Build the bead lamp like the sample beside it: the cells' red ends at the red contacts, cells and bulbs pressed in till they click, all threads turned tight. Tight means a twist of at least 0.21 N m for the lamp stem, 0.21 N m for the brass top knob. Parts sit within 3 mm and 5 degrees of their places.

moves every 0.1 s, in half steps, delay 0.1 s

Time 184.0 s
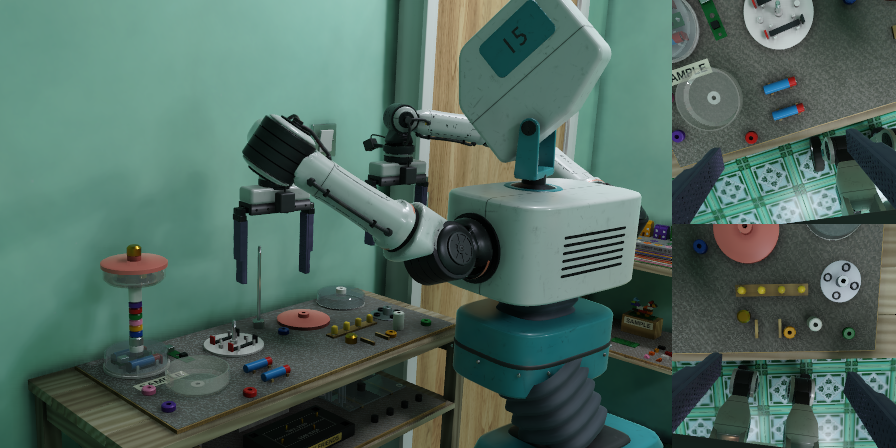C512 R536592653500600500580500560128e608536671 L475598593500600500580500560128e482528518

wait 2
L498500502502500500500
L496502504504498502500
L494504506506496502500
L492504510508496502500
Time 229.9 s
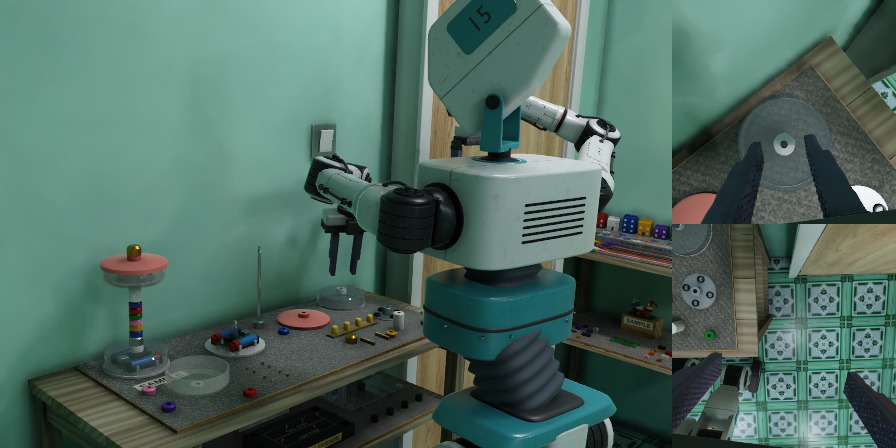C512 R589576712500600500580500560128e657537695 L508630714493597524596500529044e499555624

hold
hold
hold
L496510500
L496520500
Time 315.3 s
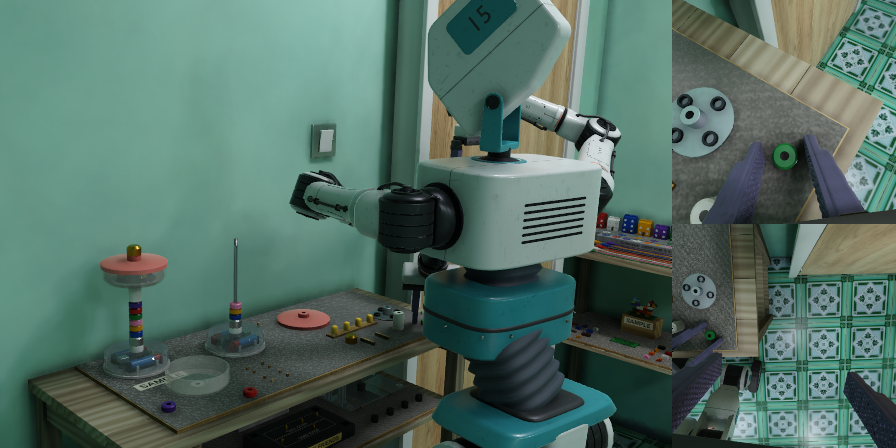C512 R589576712500600500580500560128e657537695 L559648679503586550600500494042e492563621

L500500498498500500460
L500500498498500500460
L500500500500500500460
hold
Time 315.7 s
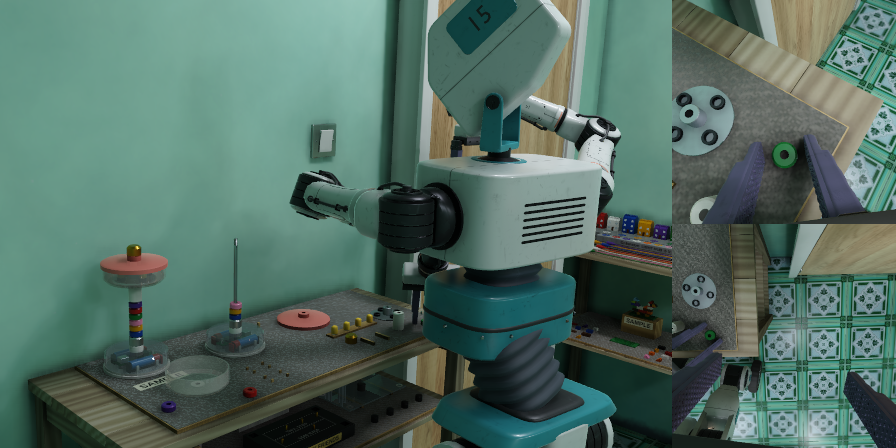C512 R589576712500600500580500560128e657537695 L559648679503587550600500494037e492563621

L500500500500500500474
hold
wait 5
L498490500
L492476498
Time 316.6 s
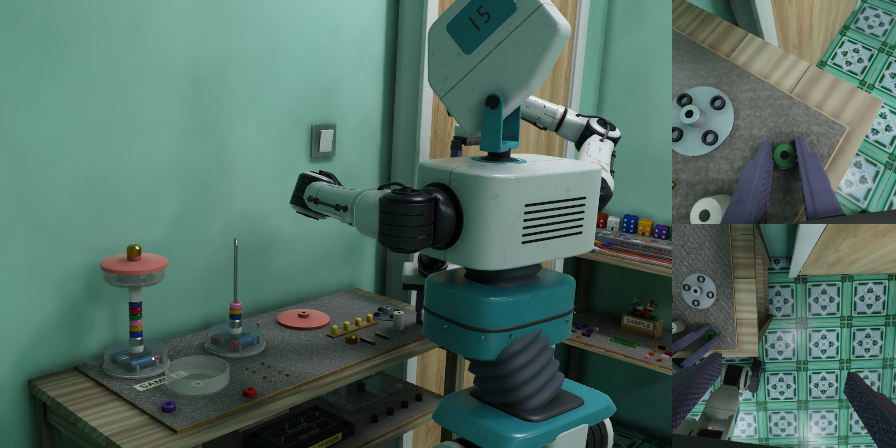C512 R589576712500600500580500560128e657537695 L559648679503587550600500494024e492563621

L474456489500496500500
L455440480500492498500
L433432473500490500500
L419430467500488500500
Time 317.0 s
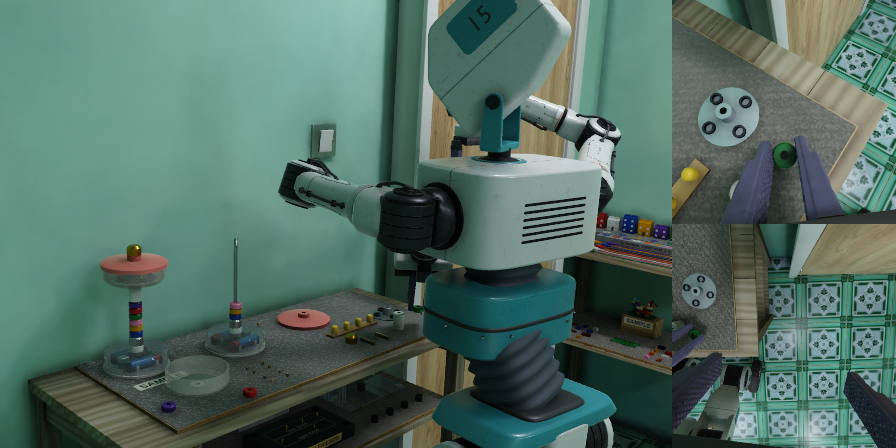C512 R589576712500600500580500560128e657537695 L552637676501586550600500498024e486556617

L412432463498486500500
L410434463498486500500
L406438462500486502500
L402444460500486502500
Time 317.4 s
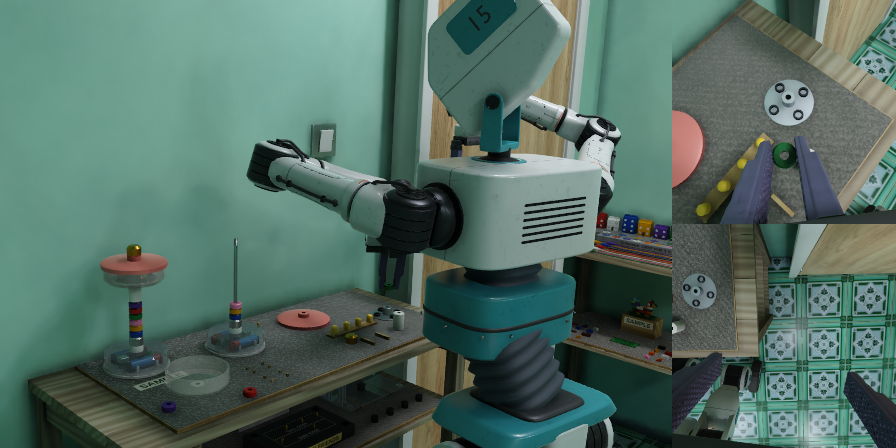C512 R589576712500600500580500560128e657537695 L532622668496586550600500508024e472546602

L400448460498486500500
L400452458498486500500
L400454458498486500500
L398452458500486502500e476490393
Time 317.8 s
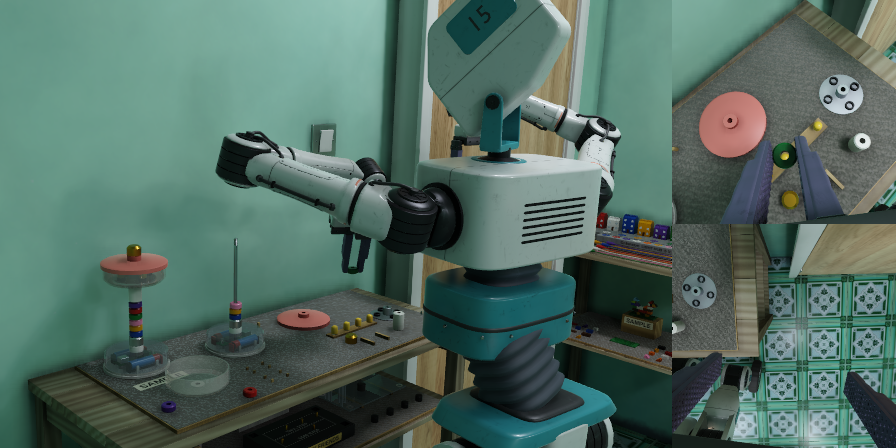C512 R589576712500600500580500560128e657537695 L510610659491587549598500518024e461541579

L398452458500486502500e484494395
L398452458498486500500e490502402
L398452460498486500500e497506412
L400454458500486502500e501512416
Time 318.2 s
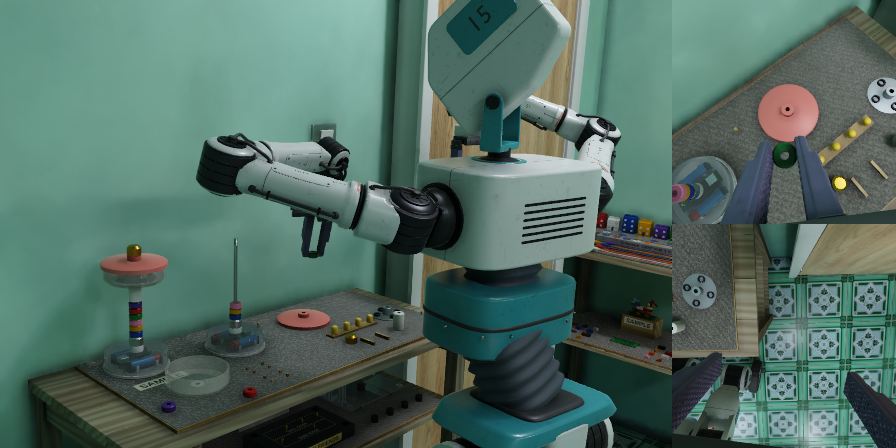C512 R589575712500600500580500560128e657537695 L488599649486587548596499528024e457540556

L400452458500486502500e505514426
L398452458498486500500e508510438
L400454460498486500500
L404458462500486502500
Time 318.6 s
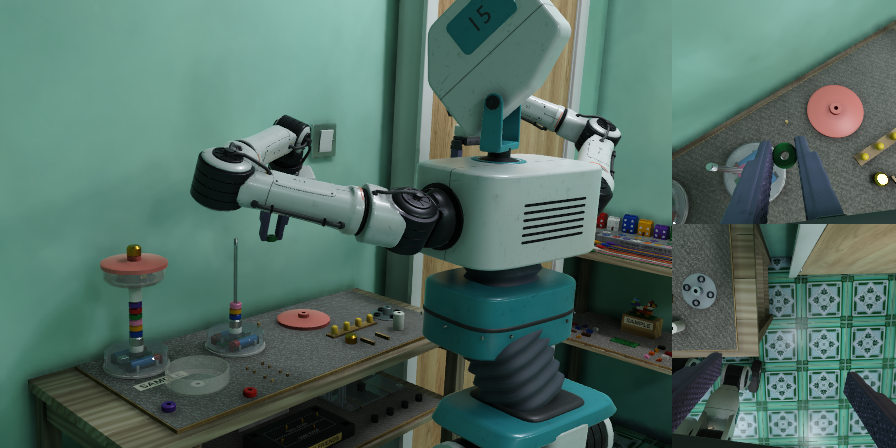C512 R589576712500600500580500560128e657537695 L465589640482587546593499538024e458543539

L423474467500488502500
L445492476500492502500
L472506489
L490512496
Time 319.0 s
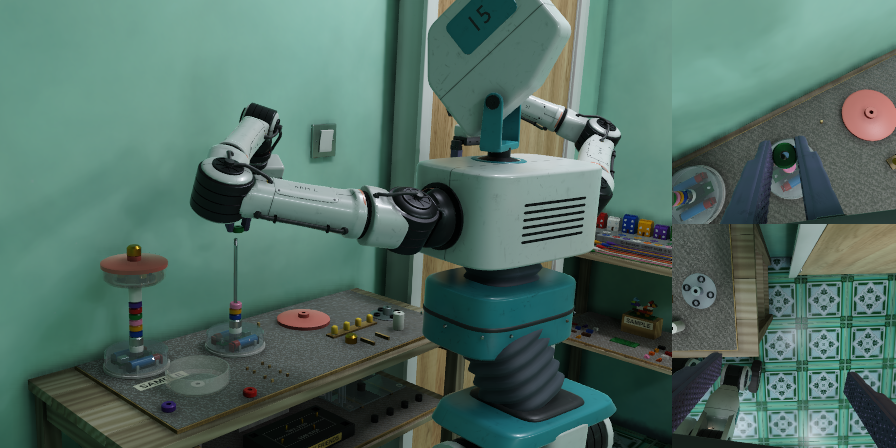C512 R589576712500600500580500560128e657537695 L450584633478587545590500544024e459546531

L500510500
hold
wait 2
L500502502
L500504502
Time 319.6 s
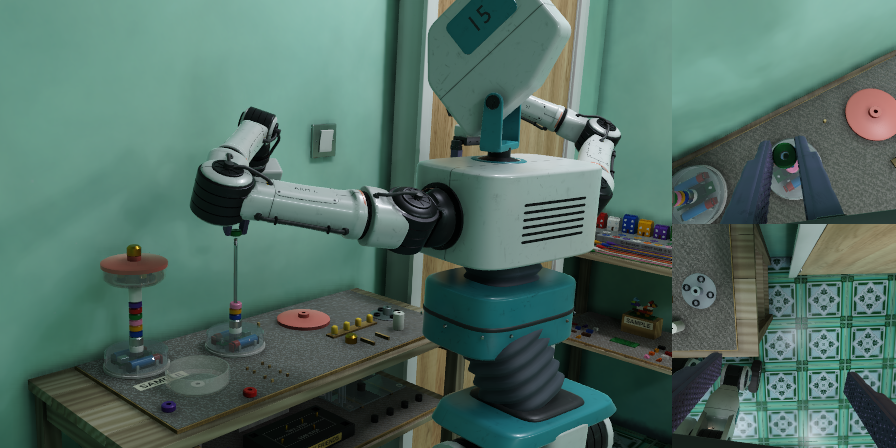C512 R589576712500600500580500560128e657537695 L450586633478587545590500545024e459547531

L500510502
L500514500
L500512500
L500508500
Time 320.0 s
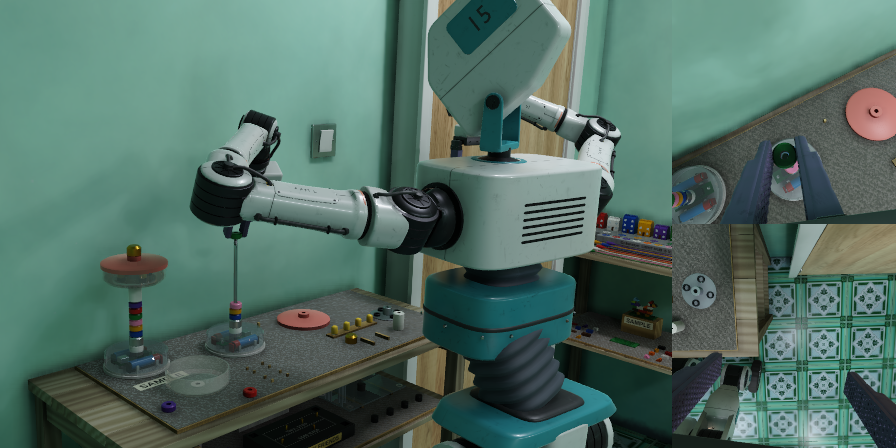C512 R589576712500600500580500560128e657537695 L450588633478587545590500545024e459547531

hold
L500502500
hold
hold
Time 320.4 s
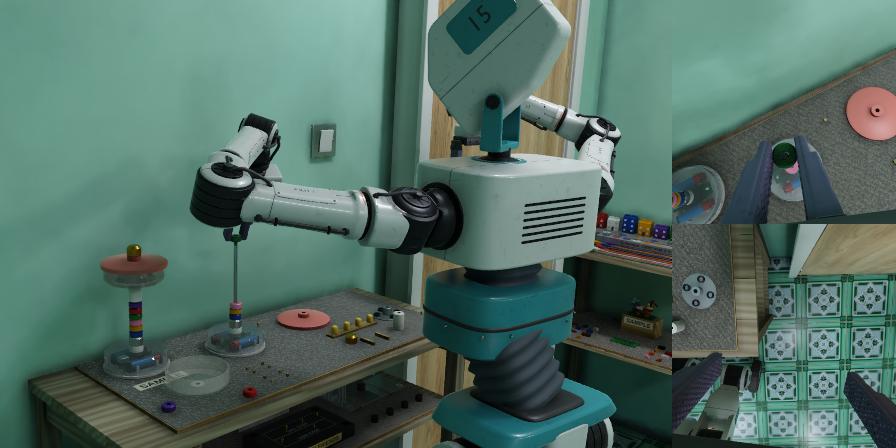C512 R589576712500600500580500560128e657537695 L450589633478587545590500545024e459548530

L500514500
L500530500
L500548500
L500562500
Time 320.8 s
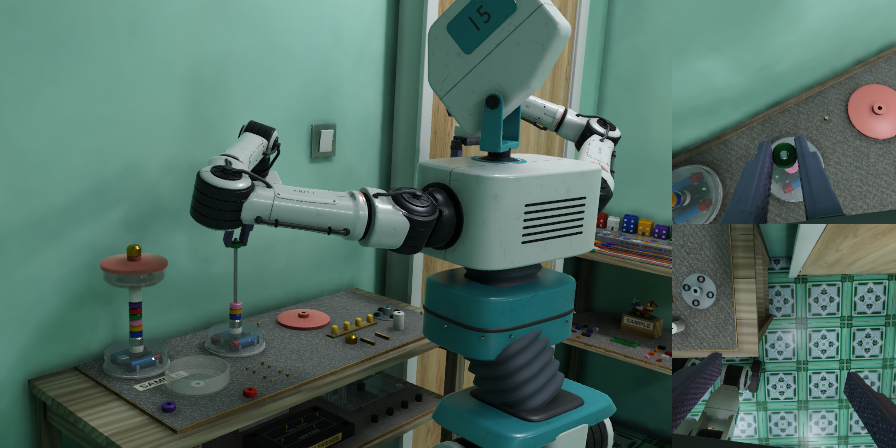C512 R589576712500600500580500560128e657537695 L450593633477587545590500545024e459549530

L500566500
L500566500
L500566500
L500566500e500508500
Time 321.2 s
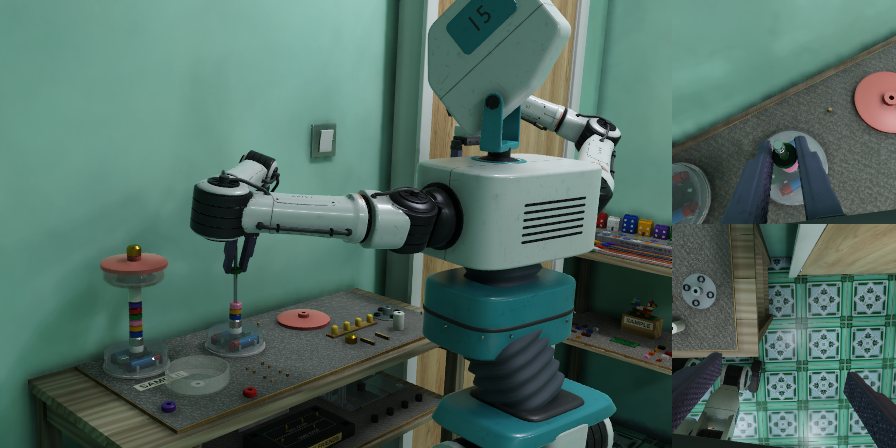C512 R589576712500600500580500560128e657537695 L450608633477587545589500545024e459553529

L500560500
L500552500500500500512
L500538500
L500522500
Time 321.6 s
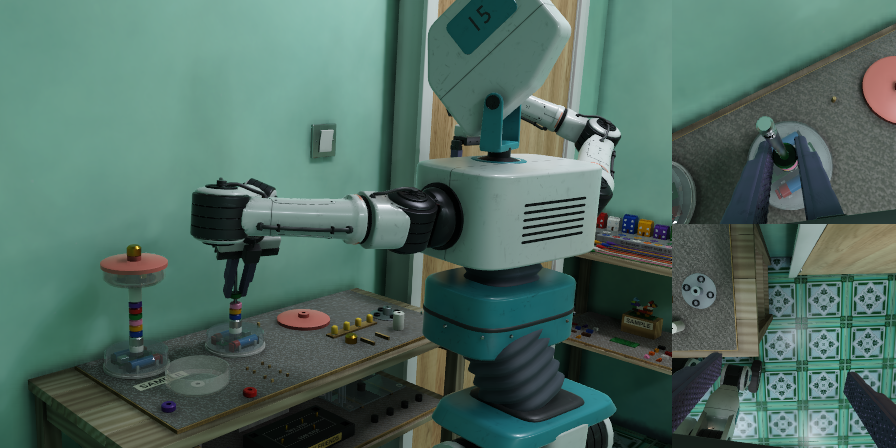C512 R589576712500600500580500560128e657537695 L450621633478587545589500545026e459555529

hold
hold
L500500500
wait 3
L506500492
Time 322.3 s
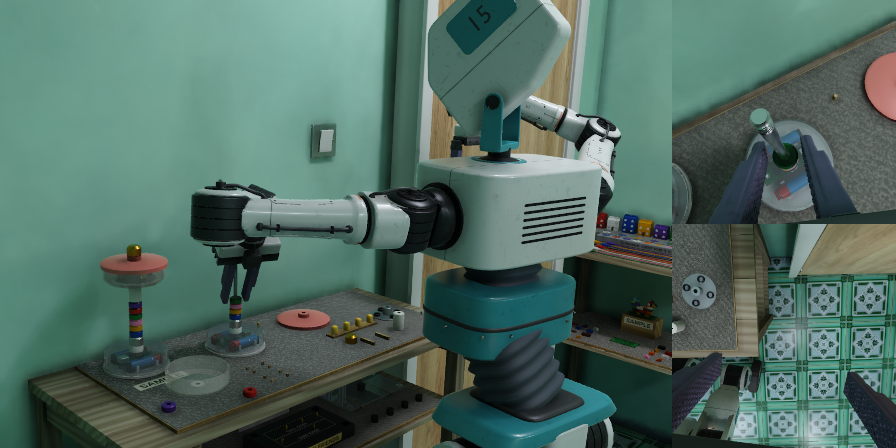C512 R589576712500600500580500560128e657537695 L450623633478587545589500545036e459555529

L509500480500498500500
L514502461500488500500
L518504445500474500500
L515510431500450498500
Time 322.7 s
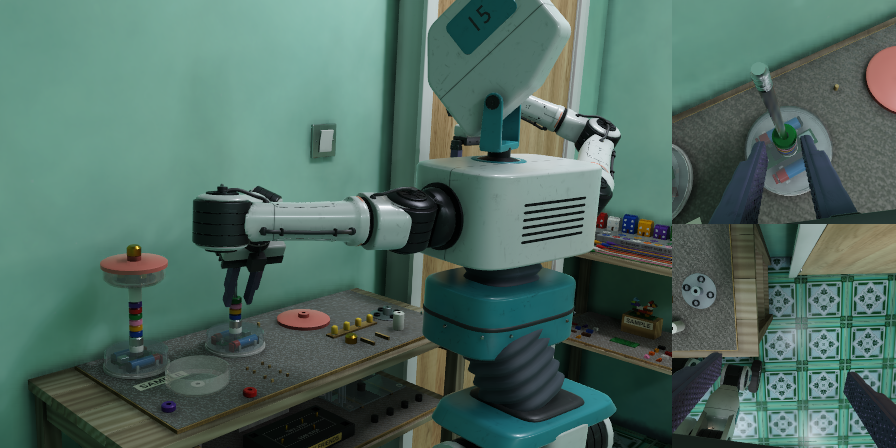C512 R589576712500600500580500560128e657537695 L452623627475587543586500551036e460557525

L511514426500430498500
L511516424500418500500
L511518420498410500506e484490541
L513518417498408500500
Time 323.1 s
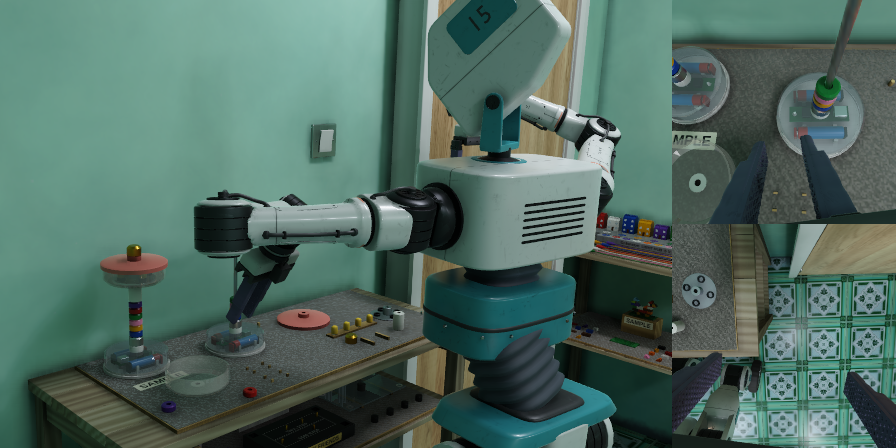C512 R589576712500600500580500560128e657537695 L455626610456587524547499588036e461558523

L515516417500410500500
L519518417500410498500
L519518417498410498500
L521518417498410500500
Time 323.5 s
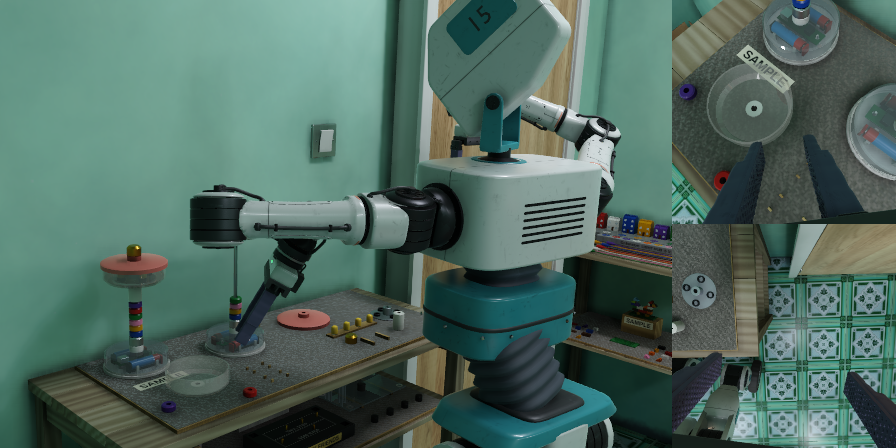C512 R589576712500600500580500560128e657537695 L459630592451587491480499598042e458557532

L523518419500410500500e500502506
L523522429500420500500
L520524441500434500500
L515522463498456500500
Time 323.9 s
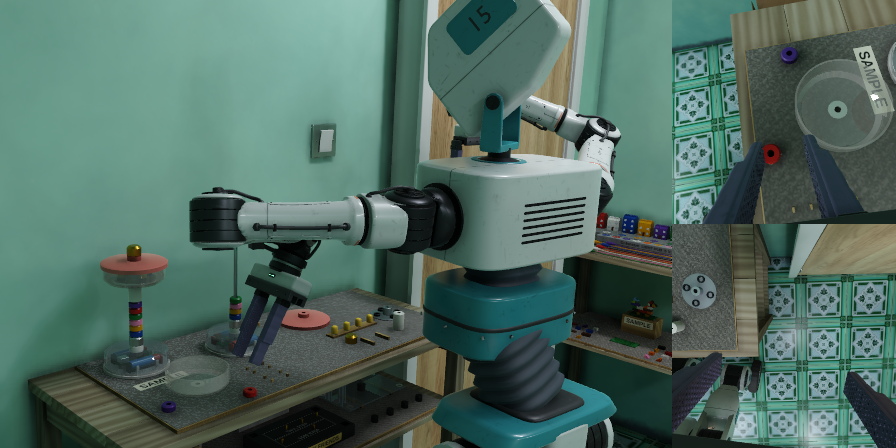C512 R589576712500600500580500560128e657537695 L464635575466587464426500567042e457558533

L507516484500478500500
L502508494
L500502498
hold
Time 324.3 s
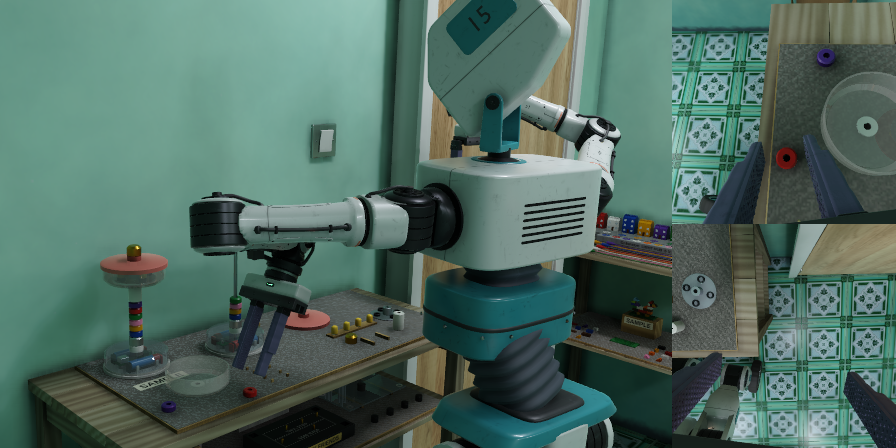C512 R589576712500600500580500560128e657537695 L465637571472587459416500555042e458560531

hold
hold
L498510500
L498520498
L500532498
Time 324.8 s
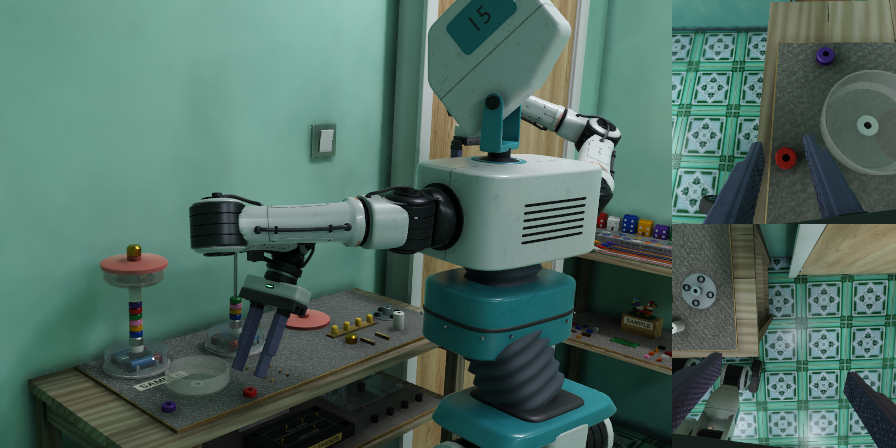C512 R589576712500600500580500560128e657537695 L465639571472587459417499555042e458560532

L500542500
L500538500
L500526500
L500514500500500500500
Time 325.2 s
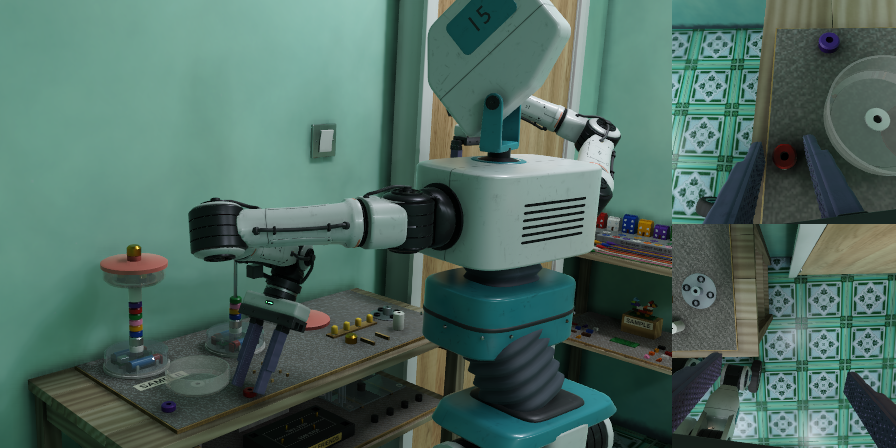C512 R589576712500600500580500560128e657537695 L465647571472587459417500555042e457562534

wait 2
L500500500500500500460
L500500500500500500460
L500500500500498500460
hold
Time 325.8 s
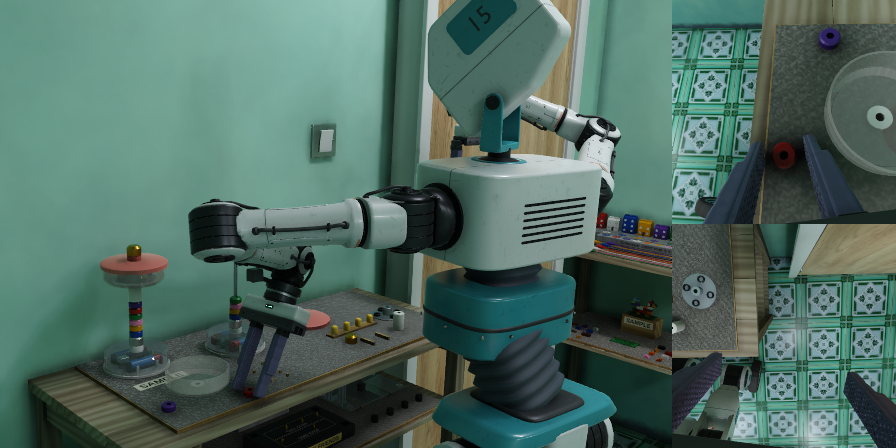C512 R589576712500600500580500560128e657537695 L465648571472587458417500555042e457563534

hold
L500500500500502500475
hold
hold
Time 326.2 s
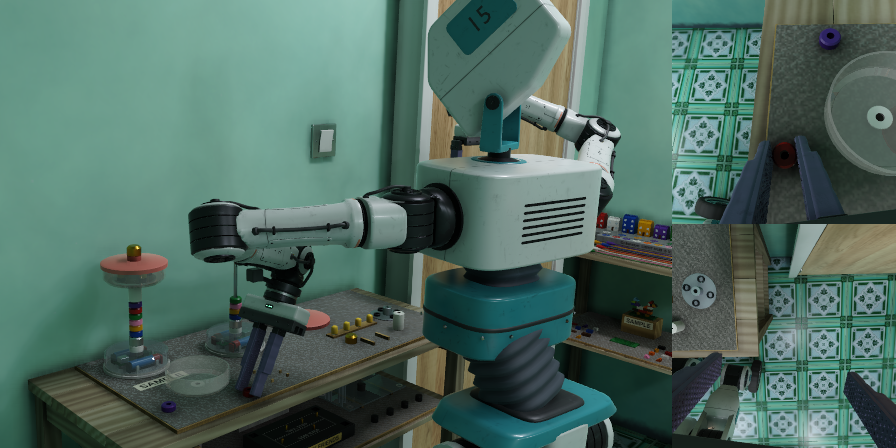C512 R589576712500600500580500560128e657537695 L465648571472587458417500555025e457563534

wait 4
L500490502
L498476506500502500500
L495456518500510500500
L489436536500518500500
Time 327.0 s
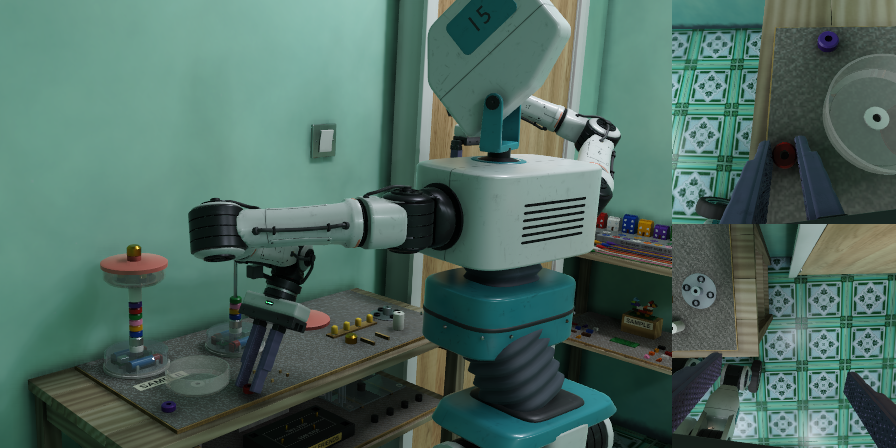C512 R589576712500600500580500560128e657537695 L465645572472587459417500556025e457562534

L484424555498528500500e493470530
L481418567498536500500e491466536
R500500500 L479416571500538500500e495466538
L479416571500538500500e497456534
